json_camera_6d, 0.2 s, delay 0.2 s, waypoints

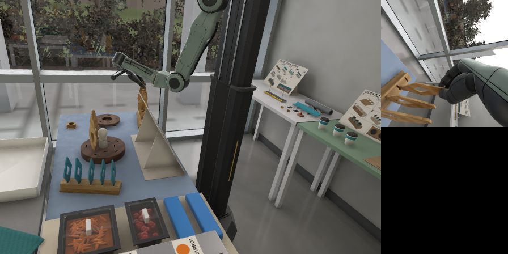R -302 -265 1587, 52 64 57, -24 -53 81, 0, tips 19 46 148, 30 64 150, 8 64 150, -13 49 71. Base. Camera 1486, 11 -89 -44
{"arm": {"position": [-0.302, -0.265, 1.587], "rotation": [-0.822, 0.556, 0.125, -0.237, -0.534, 0.812], "gripper": 0.000, "thumb": [0.019, 0.046, 0.148], "index": [0.030, 0.064, 0.150], "middle": [0.008, 0.064, 0.150], "ring": [-0.013, 0.049, 0.071]}, "base": [0.000, 0.000, 0.000]}

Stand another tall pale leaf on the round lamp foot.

{"arm": {"position": [-0.311, -0.270, 1.584], "rotation": [-0.808, 0.584, 0.079, -0.293, -0.515, 0.806], "gripper": 0.000, "thumb": [0.021, 0.064, 0.142], "index": [0.029, 0.055, 0.147], "middle": [0.007, 0.056, 0.146], "ring": [-0.013, 0.050, 0.069]}, "base": [0.000, 0.000, -0.001]}
